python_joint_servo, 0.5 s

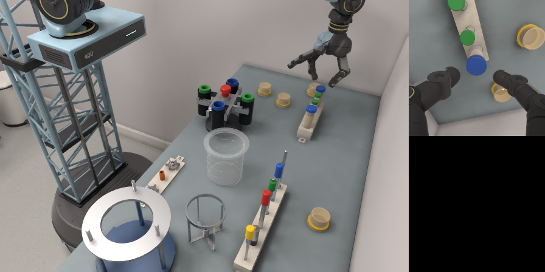R joints -19 62 19 61 -19 61 -127, 827 412 160, -1 0 -100, -96 27 1, 45, tips 0 -35 176, 30 124 157, 0 33 178, -30 124 158. Torso joints 608. Base. Camera 977 -676 746, -39 65 -65, 86 51 0
arm.servo_j([-0.333, 1.076, 0.331, 1.059, -0.327, 1.061, -2.212])
arm.gripper.move(0.045)
arm.move_thumb(0.000, -0.035, 0.176)
arm.move_index(0.030, 0.124, 0.157)
arm.move_middle(0.000, 0.033, 0.178)
arm.move_ring(-0.030, 0.124, 0.158)
torso.move(0.608)
base.move(0.000, 0.000, 0.000)

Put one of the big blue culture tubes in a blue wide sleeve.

arm.servo_j([-0.334, 1.102, 0.327, 1.060, -0.333, 1.034, -2.210])
arm.move_thumb(0.000, -0.036, 0.176)
arm.move_ring(-0.030, 0.125, 0.157)
